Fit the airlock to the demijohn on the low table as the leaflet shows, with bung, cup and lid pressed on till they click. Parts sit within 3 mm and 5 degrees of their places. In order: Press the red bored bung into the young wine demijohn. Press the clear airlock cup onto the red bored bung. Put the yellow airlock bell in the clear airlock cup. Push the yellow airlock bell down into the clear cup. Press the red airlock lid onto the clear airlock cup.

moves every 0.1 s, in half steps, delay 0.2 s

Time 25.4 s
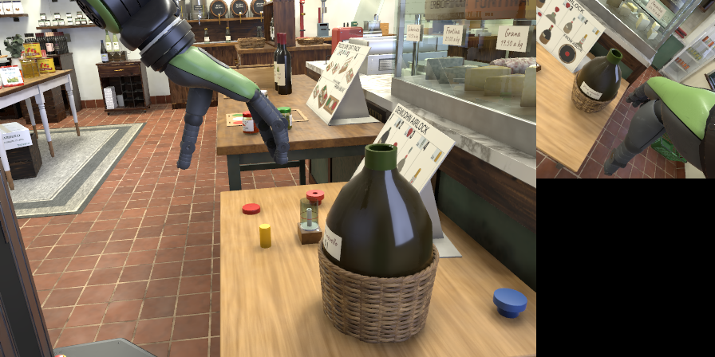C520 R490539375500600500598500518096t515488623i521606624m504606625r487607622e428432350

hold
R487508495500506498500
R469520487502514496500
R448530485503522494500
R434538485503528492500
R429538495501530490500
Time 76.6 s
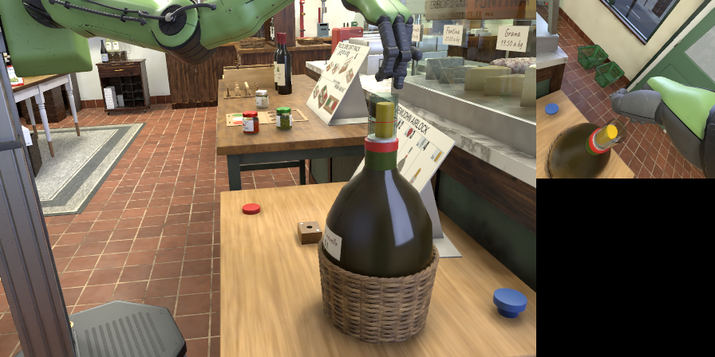C520 R547521410500600500541500409000t537562587i517558627m506546589r489545590e469503442

Rt494494497i500497499r500500492
R500500502498502498500t498498498m500500499
R500504504491506489500t498498499i501495499
R501508506484512480500
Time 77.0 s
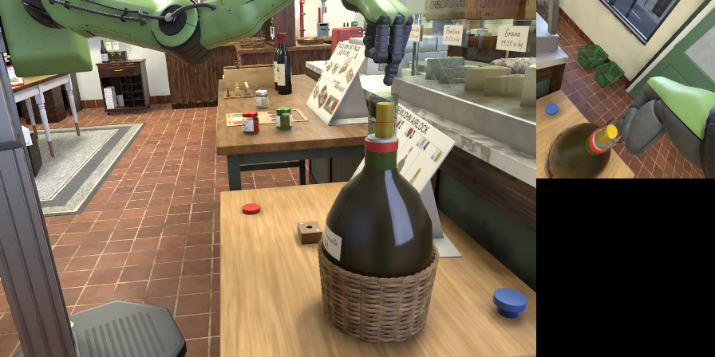C520 R547521410500600500540499409000t523546581i517551625m506543575r490540567e469503442

R501510506479510472500i500496499
R501510508477504470500i500499500
R501514508477498470500
R501516508479494472500
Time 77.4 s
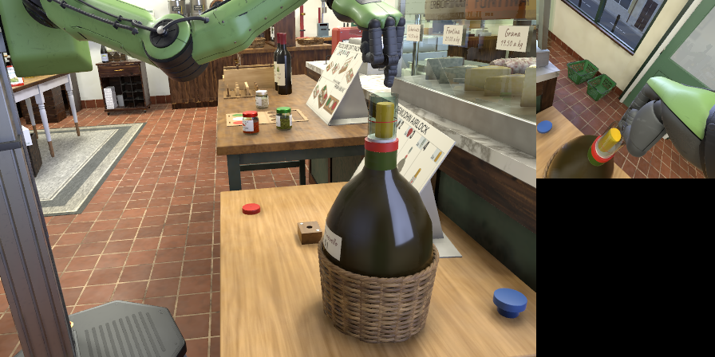C520 R548523410517597485533479408000t521545581i517548625m506543575r490540566e462512437

R501520506486494481500
R501524506493496493500
R500522504
R500518502498498502500
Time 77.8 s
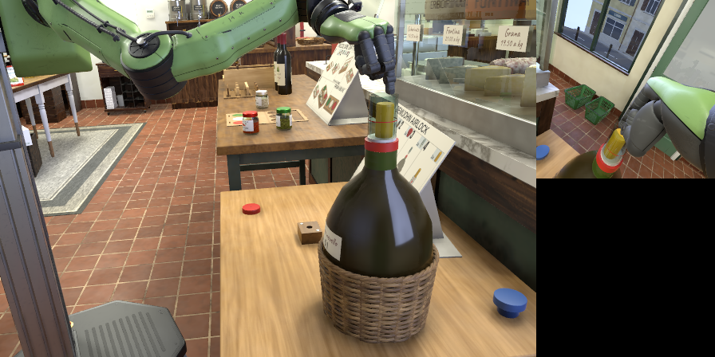C520 R548527411531592475532465412000t521545581i517548625m506543575r490540566e455516431

R502508500495492509500
R500502500490484517500
R500500500486480522500
R500500500484480524500
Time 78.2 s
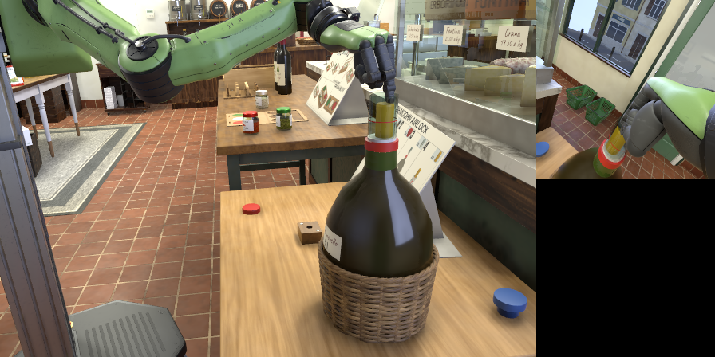C520 R548529411527592473539464416000t521544581i517548625m506543575r490540566e455517431

R500500500484480522500
R500500500482478520500
R500500500482478520500
R500500500484480518500
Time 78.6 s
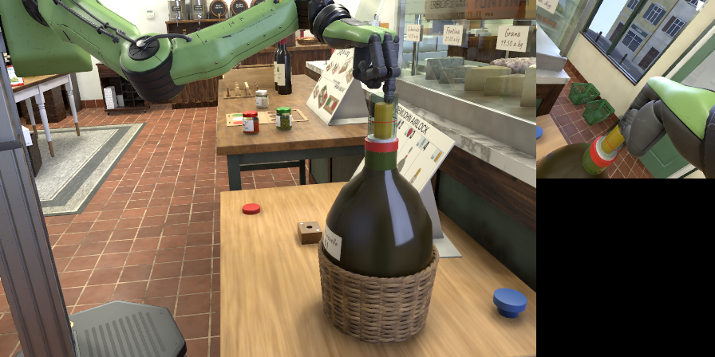C520 R548529411517592465557462427000t521544581i517548625m506543575r490540566e455517431

R500496502489488511500
R500490502
R500480500
R500472498504504500500
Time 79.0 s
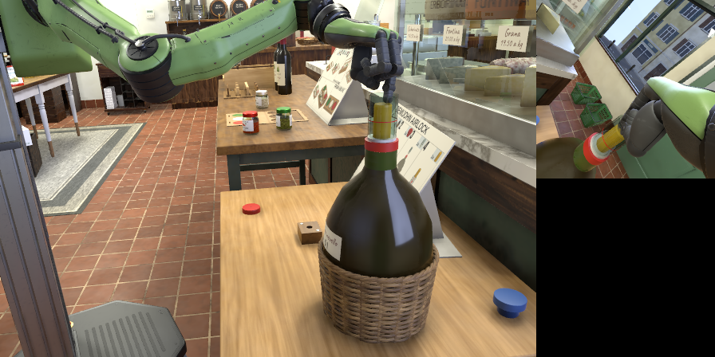C520 R547528411512590459567462436000t521544581i517548625m506543575r490540566e455516431

R497474494512512499500
R495482490520522498500
R493488489524526496500
R493490487524528496500
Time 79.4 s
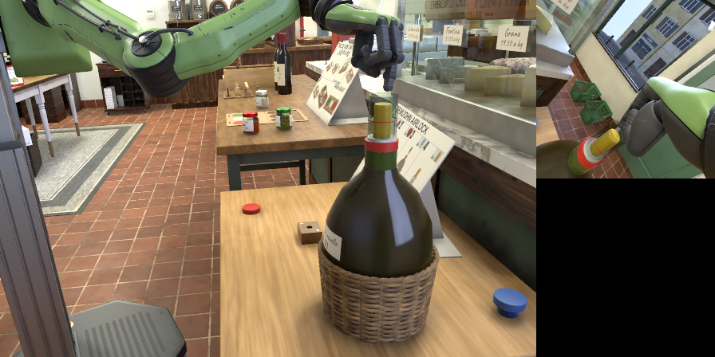C520 R547524410510593465561467428000t521544581i517548625m506543575r490540566e458514433

R491492487523528494500
R491492489521526494500
R493494493514518497500
R498498498
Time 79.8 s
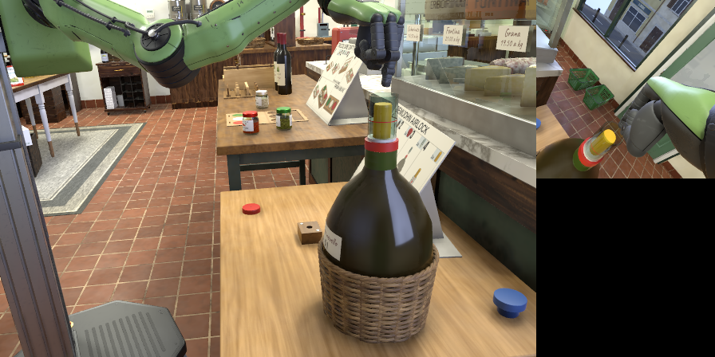C520 R545522408508597479544478413000t521544581i517548625m506543575r490540566e462511436

hold
hold
hold
Rt499500508i499509503m500500504
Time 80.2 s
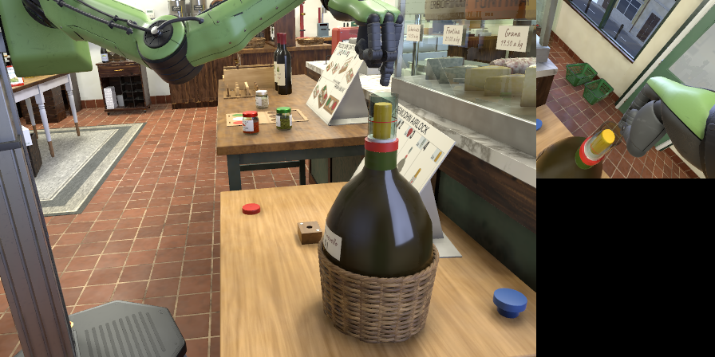C520 R545522408508598482541480411000t521544581i517548625m506543575r490540566e463510436

Rt498491529i499523505m499504522
Rt495467542i502544502m498525542
Rt495449534i506547499m499549544
Rt496454515i505532497m500557528
Rt498471500i505521495m502537508
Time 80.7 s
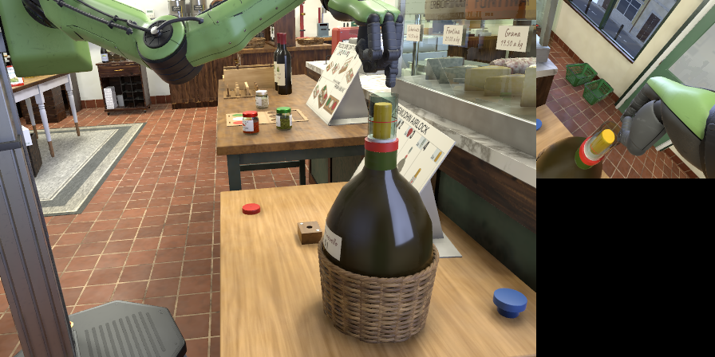C520 R545522408508598481541480411024t518527617i517577629m504555608r490540566e463510436

Rm502520500
Ri502506498
R500498502t500506501i501499500m500495500
R496490519498496500500t500515501i501490500m500487500
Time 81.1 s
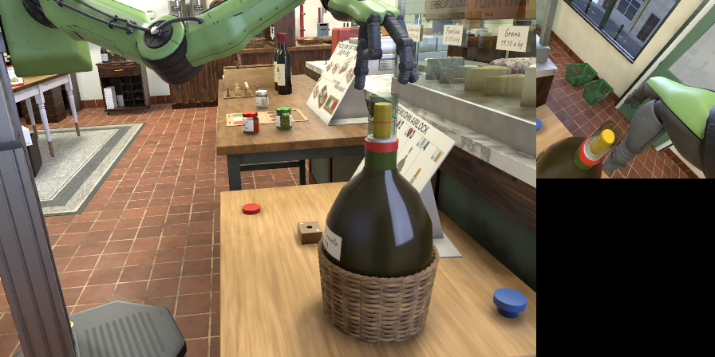C520 R545522408508598481541480411096t515489623i523602626m506604625r490540566e463510436

R492480541496492500500t500515501
R487484568496486502500t500511500m500488500
R481492588494482503500t500504500i500494499m500495500
R474504601494480503500t500503500i500496500m500495500
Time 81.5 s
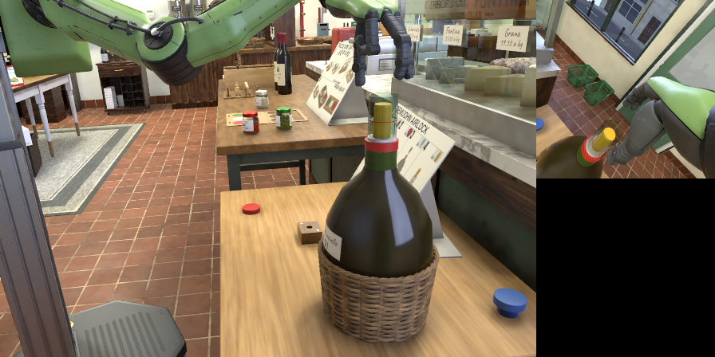C520 R544519413509598480545478413075t515503625i524592626m506593625r490540566e462512437

R469514606496478502500i500496500
R464524604496476504500t500504500i499500500m500498500r500500499
R462532600496474504500t500501500i500498500
R460540597498474504500t500504500m500497500
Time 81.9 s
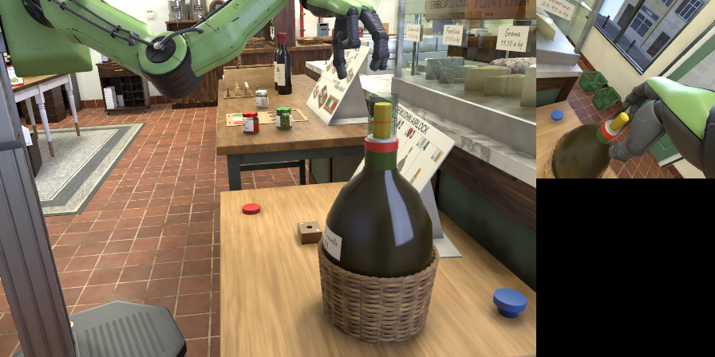C520 R539521434511597478558476422066t515507625i524588626m506587625r490540566e460520439

R457548593500474504500t500499500m500499500
R457554591501472506500r500500501
R457558587503472506500m500501500
R456562583505472506500
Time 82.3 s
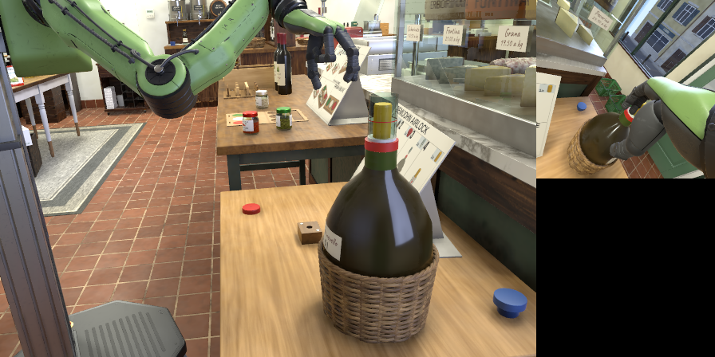C520 R531529453513597478572476435062t515509625i524586626m506585625r490540566e456530443

R456566579505472506500
R456570577507470505500
R457572575507470505500
R457574573509470507500
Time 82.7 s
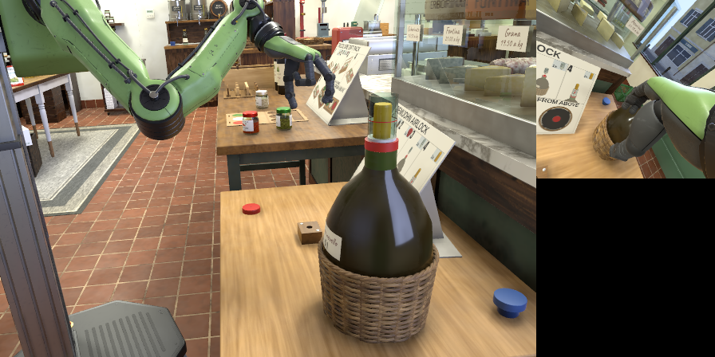C520 R521543470513598483585480451064t515507625i524586626m506586625r490540566e448541447

R459576571509472507500
R459580569511472507500
R460582566511472507500
R460582564509472507500
